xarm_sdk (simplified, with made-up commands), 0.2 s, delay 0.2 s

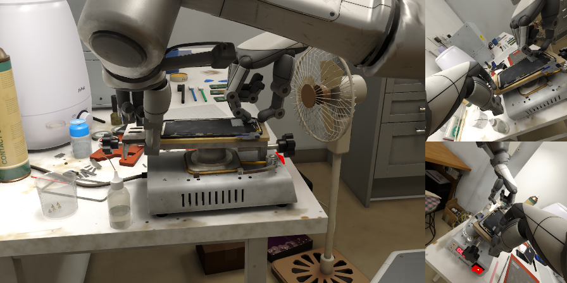R 636 193 108, 18 4 -98, 96 21 18, 4, tips 17 35 122, 19 63 124, 7 47 80, -11 43 71. L 782 248 104, 2 -21 -98, -9 97 -21, 9, tips 17 -35 122, 17 -73 125, 7 -47 80, -11 -44 71. Camera 755 805 325, -9 -92 -38, -99 10 -2
right.set_servo_cartesian([636.0, 192.7, 108.1, 169.6, 0.0, 102.2])
right.set_gripper_position(29)
right.move_thumb(17.2, 35.1, 121.8)
right.move_index(18.9, 62.7, 124.1)
right.move_middle(6.7, 47.0, 79.9)
right.move_ring(-10.9, 42.9, 71.3)
left.set_servo_cartesian([781.8, 248.3, 104.5, -168.0, 0.0, -174.9])
left.set_gripper_position(71)
left.move_thumb(17.1, -35.0, 121.9)
left.move_index(17.2, -72.8, 125.4)
left.move_middle(6.6, -47.0, 80.0)
left.move_ring(-11.1, -43.8, 71.0)

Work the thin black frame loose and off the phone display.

right.set_servo_cartesian([631.5, 192.6, 106.9, 170.1, 0.1, 101.8])
right.set_gripper_position(0)
right.move_thumb(17.6, 38.7, 120.9)
right.move_index(20.0, 54.8, 121.7)
right.move_middle(6.7, 47.2, 79.4)
right.move_ring(-11.0, 42.8, 71.3)
left.set_servo_cartesian([781.5, 249.9, 93.8, -168.6, -0.2, -174.9])
left.set_gripper_position(70)
left.move_thumb(17.1, -35.1, 121.8)
left.move_index(16.8, -71.9, 127.9)
left.move_middle(6.2, -47.3, 79.5)
left.move_ring(-11.1, -43.8, 71.1)
